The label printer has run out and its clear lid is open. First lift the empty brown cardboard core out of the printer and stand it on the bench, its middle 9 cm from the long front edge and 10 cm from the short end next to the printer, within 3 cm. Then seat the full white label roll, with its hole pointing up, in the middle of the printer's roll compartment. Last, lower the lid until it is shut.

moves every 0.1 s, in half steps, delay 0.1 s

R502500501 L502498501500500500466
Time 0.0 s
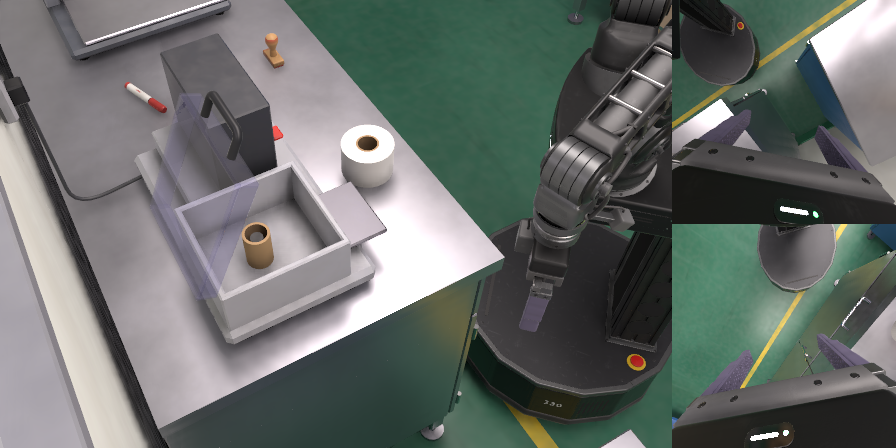C552 R567735599500600500472500404110e648652583 L571735395500600500472500404110e628654456

L492498510499498502500
L477498521499494504500
L458498538500490504500
L439498554500486506500
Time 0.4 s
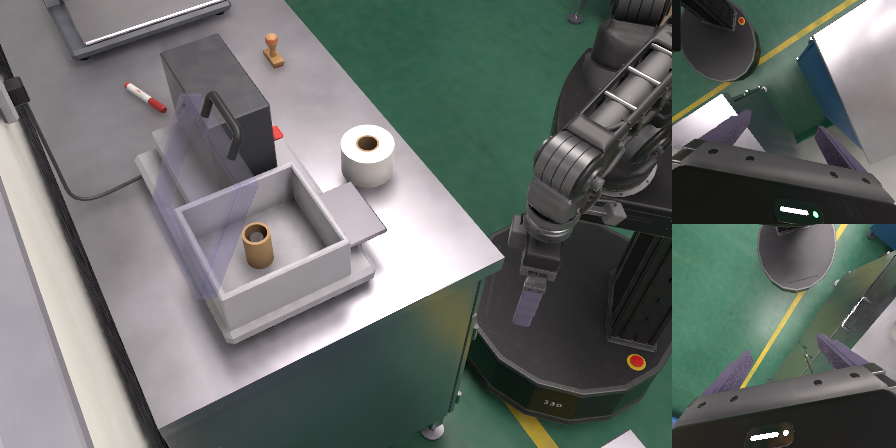C552 R567735599500600500472500404110e648652583 L565735400498600500476499403101e629654456

L427500562498482510500
L423498567500480511500
L423496569500480511500
L421498568500482511500
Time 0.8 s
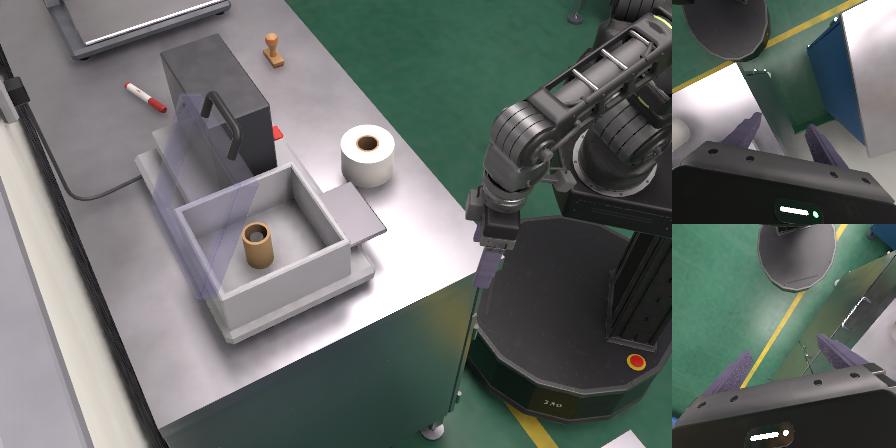C552 R567735599500600500472500404110e648652583 L548735414491600498490497401076e627654456

L421498568500482511500
L421498566498480512500
L421498566498480512500
L421498566500482511500
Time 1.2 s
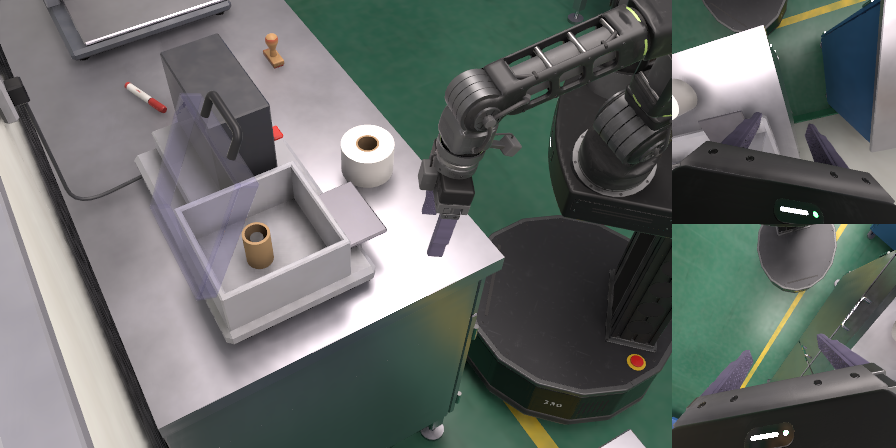C552 R567735599500600500472500404110e648652583 L531735429484599495505496400076e622655455

L419498561500480511500
R502498501 L414500557499480513500
L411504550499480513500
L408506544499480513500
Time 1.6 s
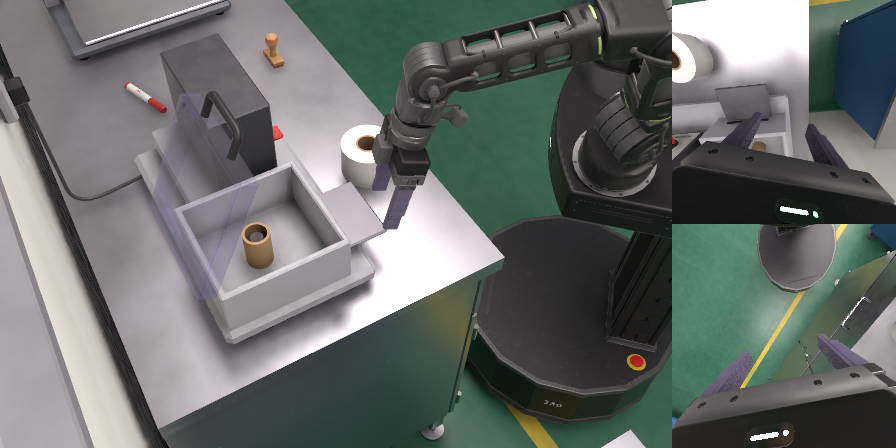C552 R567735599500600500472500404110e648652583 L511736441478597492521496402076e610658451

L406510535498482512500
L402512527498482510500
L401514518500482511500
L400516509499482513500
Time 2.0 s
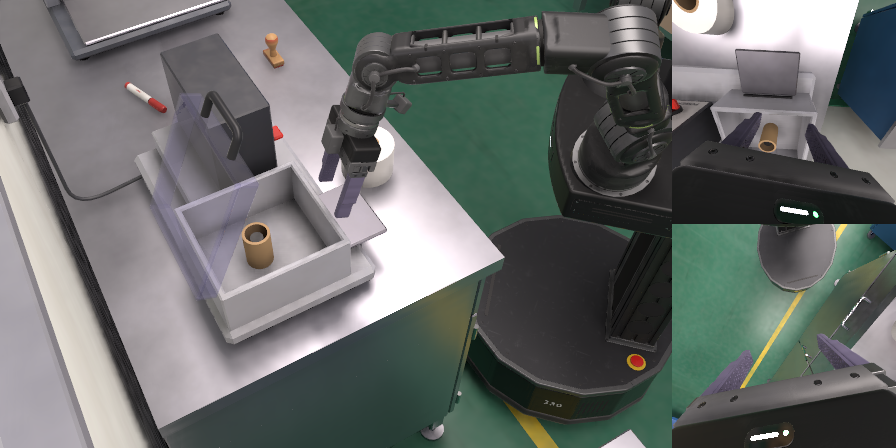C552 R566735599500600500472500404110e648652583 L490738448473595488535498406076e592665450

L405518498498482512500e420552502
L407518491498484510500
L424516486499488508500
L449512489497492507500
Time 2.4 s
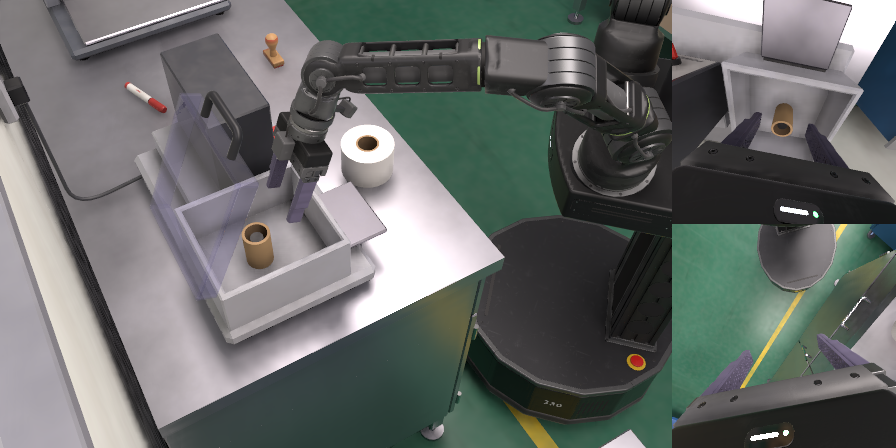C552 R566735599500600500472500404110e648652583 L470743447469594484546500411076e576677451

L473506492498496506500
L489500494
L497498497
hold
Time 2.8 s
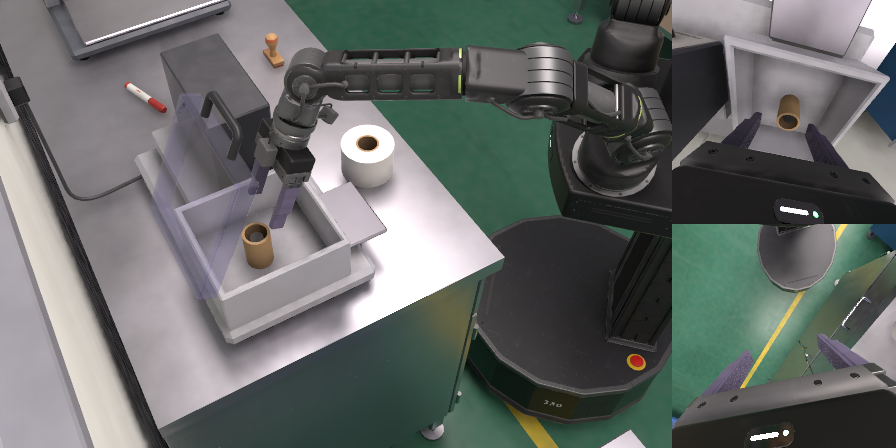C552 R567735599500600500472500404110e648652583 L465744446467593483547500412076e572680453

hold
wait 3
L506496500
L506494500
hold
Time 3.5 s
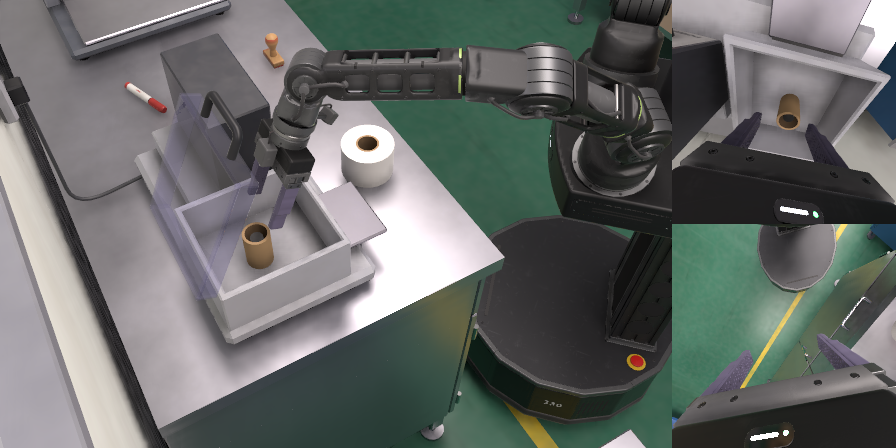C552 R567735599500600500472500404110e648652583 L466744446467593482547500412076e573680452

hold
L502502501500500500494
L497514497
L491530490
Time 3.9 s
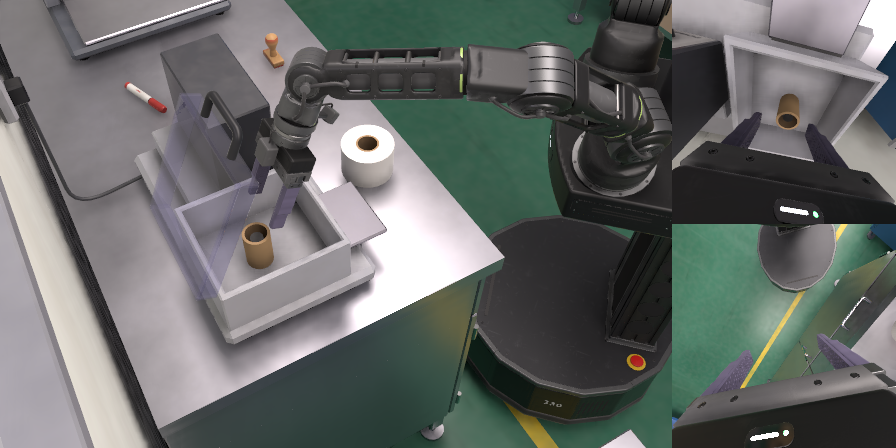C552 R567735599500600500472500404110e648652583 L466744446467593483547500412076e573680452

L487544484
L483552483
L481556482
L481556482
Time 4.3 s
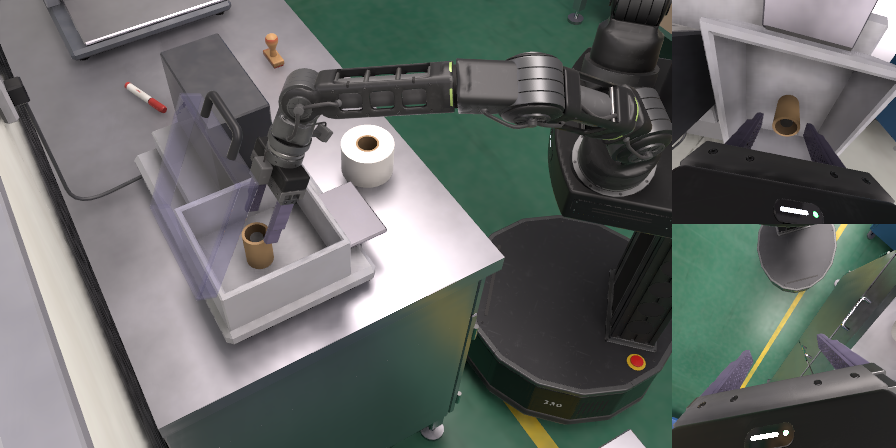C552 R567735599500600500472500404110e648652583 L462755442467593483547500412070e568686452

L487544484500498500500
L491530490500498500460
L495514496499500502460
L501504498499500502460
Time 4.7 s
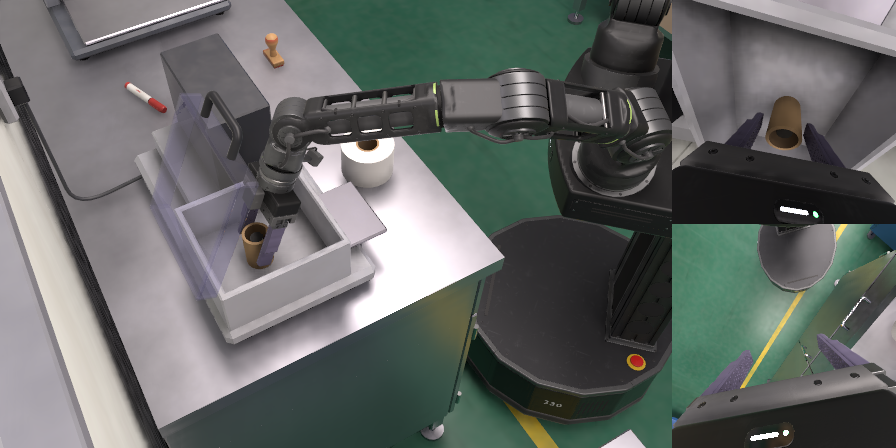C552 R566735599500600500472500404110e648652583 L459764439468593482548500412070e565691451

L503498499500500500460
L502498501500500500460
L501498503500500500460
L501498503500500500490
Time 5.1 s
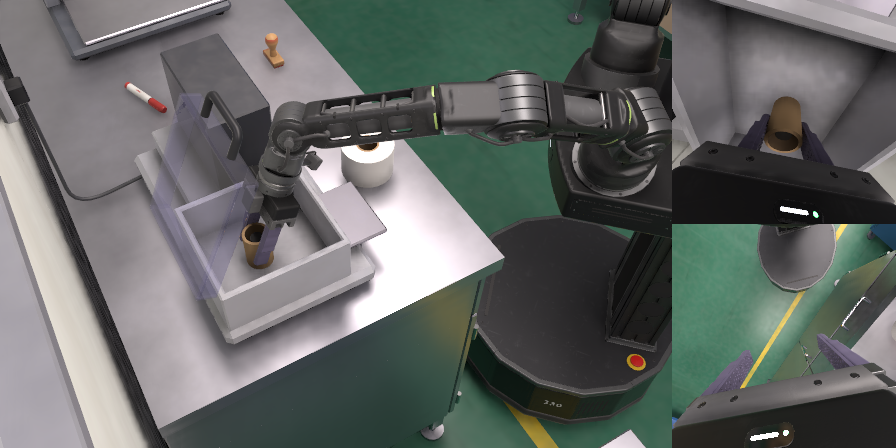C552 R567735599500600500472500404110e648652583 L459764439468593482548500412049e565691451

L502498501499500502490
L504498501499500502490
hold
hold
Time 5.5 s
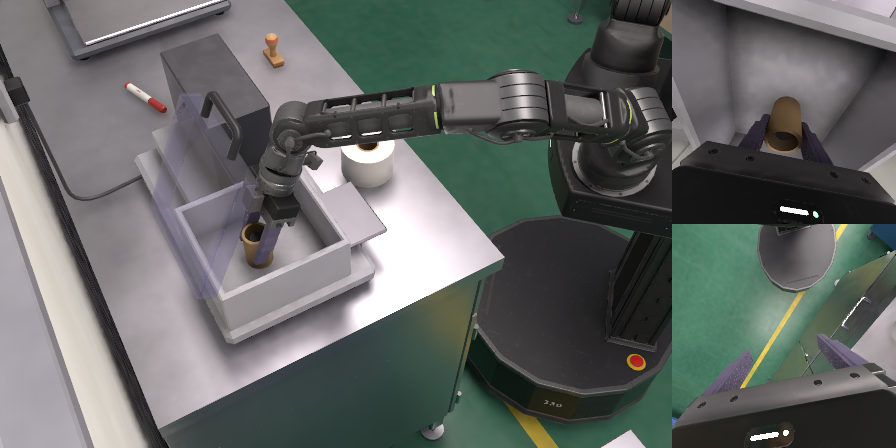C552 R567735599500600500472500404110e648652583 L459764439467593482548500412049e565691451

L502482501
L502462501
L502436501
L502422501
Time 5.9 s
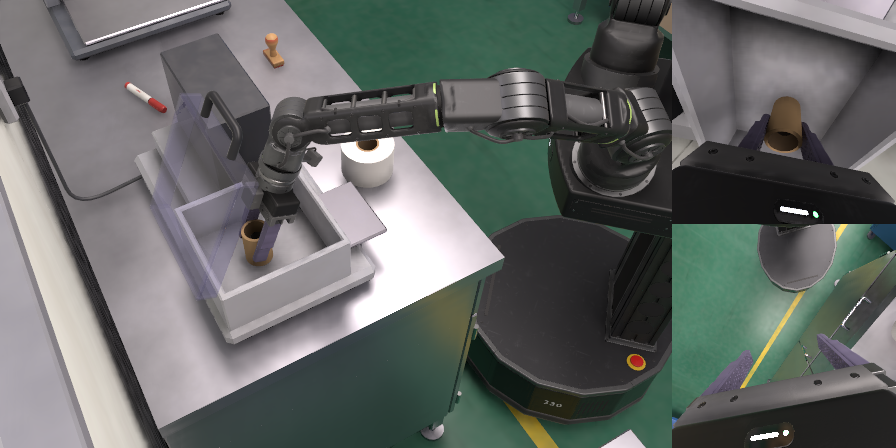C552 R566735599500600500472500404110e648652583 L459759439467593482548500412049e566689452

L503416503501502498500
L504422501
L502440501498500499500
L502458501
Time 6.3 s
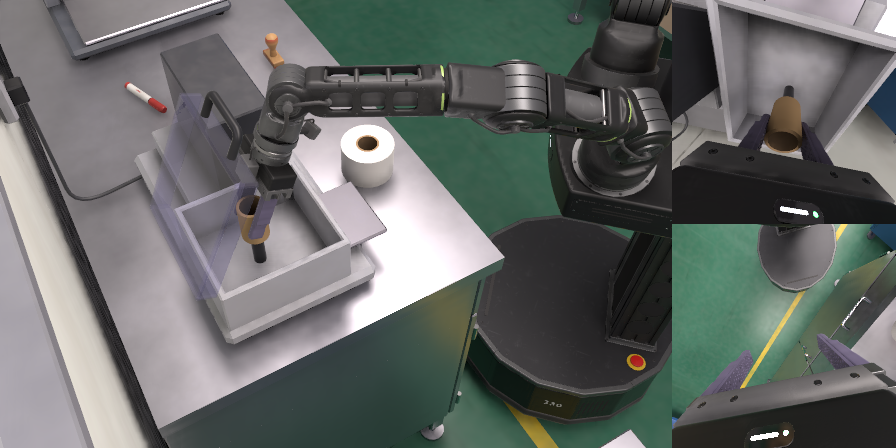C552 R567735599500600500472500404110e648652583 L459742439467593483547500412049e564689456

L502476501
hold
hold
hold
